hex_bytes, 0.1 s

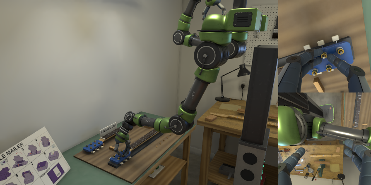R 470 -75 1444, 12 98 -13, -83 17 54, 90, tips 0 -54 146, 12 53 147, -12 53 147. L -99 743 1218, 1 100 1, -86 1 -50, 11, tips 0 15 145, 12 -13 146, -12 -13 146. Base. Camera 1672, 0 27 96, 100 -1 0

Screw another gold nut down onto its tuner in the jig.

7FE80480080080080048F80080080080080080080080080080B7FF80380580C526E8280080080080080080080080180D800800800
